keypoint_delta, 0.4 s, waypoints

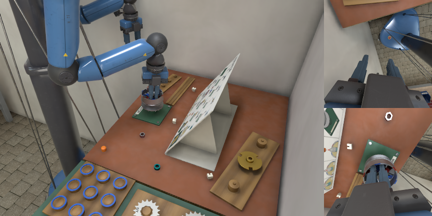R -27 601 841, -6 100 0, -99 -6 -16, 10. L -134 529 1167, 2 100 0, -76 1 -65, 49. Base. Camera 704, 1 62 79, 100 -1 0

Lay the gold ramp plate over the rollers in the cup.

R500479497506499501498499499 L500500500 B500500500
